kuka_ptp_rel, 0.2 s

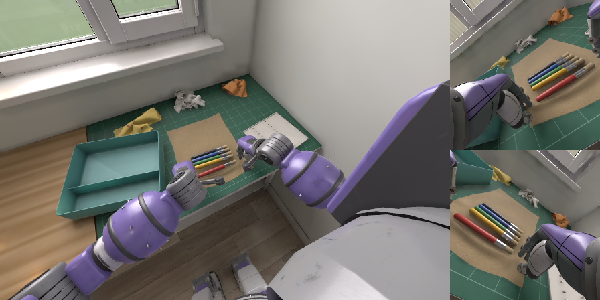R joints 1 31 -12 117 13 -62 24, 376 -229 36, 2 0 -100, 100 4 2, 11, tips 15 30 123, 25 56 126, 6 56 125, -10 41 59. L joints 37 19 -71 108 -7 -87 74, 364 -17 37, 2 0 -100, -100 -3 -2, 10, tips 15 -31 124, 25 -56 126, 6 -56 126, -10 -42 59. Torso joints 518. Base. Head -23 56. Camera 94 -28 601, 51 -22 -83, -40 -92 0

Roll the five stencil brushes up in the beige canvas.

R: PTP_REL {A1 0.51, A2 0.01, A3 -0.30, A4 -0.22, A5 0.39, A6 -1.13, A7 -0.08}
R: GRIP(39.4)
R: SET_thumb({thumb_x -0.1, thumb_y -4.2, thumb_z -0.1})
R: SET_index({index_x -0.8, index_y 9.2, index_z -1.2})
R: SET_middle({middle_x 0.0, middle_y 9.3, middle_z -1.2})
R: SET_ring({ring_x 0.2, ring_y -0.1, ring_z 3.2})
L: PTP_REL {A1 0.18, A2 -0.19, A3 0.39, A4 -0.54, A5 1.08, A6 -0.01, A7 -0.51}
L: GRIP(39.3)
L: SET_thumb({thumb_x -0.3, thumb_y 5.4, thumb_z 0.3})
L: SET_index({index_x -1.0, index_y -9.1, index_z -0.9})
L: SET_middle({middle_x -0.3, middle_y -8.7, middle_z -1.0})
L: SET_ring({ring_x -0.1, ring_y 1.0, ring_z 3.6})
